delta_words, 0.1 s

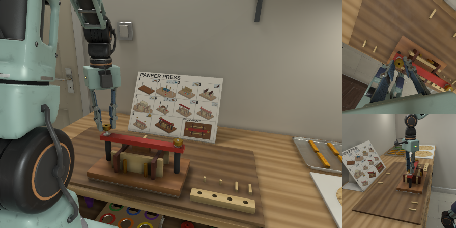R -201 288 665, 1 100 0, 85 0 52, 28. Base. Camera 466, 1 35 94, 100 -3 0

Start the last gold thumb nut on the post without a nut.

R down 4 close 28 B500500500
